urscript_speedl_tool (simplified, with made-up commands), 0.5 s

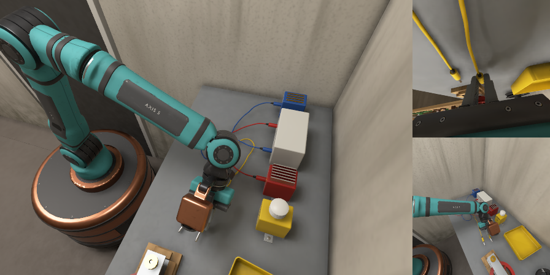R -44 669 216, -27 77 -58, 91 1 -41, 12. Camera 702, -4 79 61, 100 5 0

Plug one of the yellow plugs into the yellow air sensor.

speedl(in_tool([0.014, 0.051, -0.060, -0.77, 0.00, -0.92]), a=5)
rq_move(255)
